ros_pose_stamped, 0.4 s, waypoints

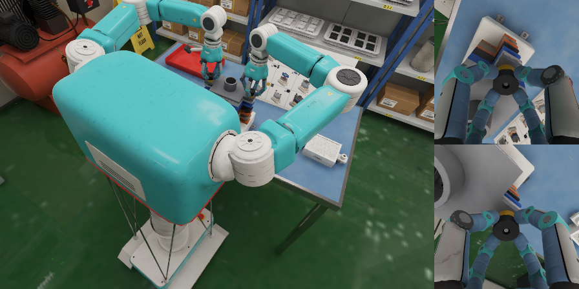R 430 -84 226, 0 0 -100, 4 -100 0, 27, tips 0 -21 123, 21 0 123, 0 20 123, -20 0 123. L 409 91 230, 0 0 -100, 10 100 0, 27, tips 0 20 123, 21 0 123, 0 -20 123, -19 0 123. Base. Camera -266 -366 836, 53 31 -79, 57 -82 6
right_pose: {position: {x: 0.4303, y: -0.0841, z: 0.2258}, orientation: {x: -1.000, y: -0.021, z: 0.001, w: 0.001}}
right_gripper: {position: 0.0268}
right_thumb: {thumb_x: 0.0000, thumb_y: -0.0205, thumb_z: 0.1234}
right_index: {index_x: 0.0206, index_y: 0.0000, index_z: 0.1233}
right_middle: {middle_x: 0.0000, middle_y: 0.0197, middle_z: 0.1228}
right_ring: {ring_x: -0.0197, ring_y: 0.0000, ring_z: 0.1230}
left_pose: {position: {x: 0.4091, y: 0.0914, z: 0.2295}, orientation: {x: -0.048, y: -0.999, z: 0.002, w: 0.001}}
left_gripper: {position: 0.0273}
left_thumb: {thumb_x: 0.0000, thumb_y: 0.0205, thumb_z: 0.1226}
left_index: {index_x: 0.0215, index_y: 0.0000, index_z: 0.1229}
left_middle: {middle_x: 0.0000, middle_y: -0.0202, middle_z: 0.1226}
left_ring: {ring_x: -0.0193, ring_y: 0.0000, ring_z: 0.1229}
base: {forward: 0.0000, left: 0.0000, turn_left: 0.000}

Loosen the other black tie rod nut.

right_pose: {position: {x: 0.4309, y: -0.0839, z: 0.2255}, orientation: {x: -0.997, y: -0.079, z: -0.002, w: 0.001}}
right_gripper: {position: 0.0072}
right_thumb: {thumb_x: 0.0000, thumb_y: -0.0050, thumb_z: 0.1148}
right_index: {index_x: -0.0016, index_y: 0.0000, index_z: 0.1111}
right_middle: {middle_x: 0.0000, middle_y: -0.0024, middle_z: 0.1107}
right_ring: {ring_x: 0.0028, ring_y: 0.0000, ring_z: 0.1105}
left_pose: {position: {x: 0.4089, y: 0.0916, z: 0.2297}, orientation: {x: -0.105, y: -0.995, z: 0.003, w: 0.002}}
left_gripper: {position: 0.0387}
left_thumb: {thumb_x: 0.0000, thumb_y: 0.0262, thumb_z: 0.1227}
left_index: {index_x: 0.0261, index_y: 0.0000, index_z: 0.1229}
left_middle: {middle_x: 0.0000, middle_y: -0.0259, middle_z: 0.1227}
left_ring: {ring_x: -0.0260, ring_y: 0.0000, ring_z: 0.1230}
base: {forward: 0.0001, left: 0.0000, turn_left: 0.001}
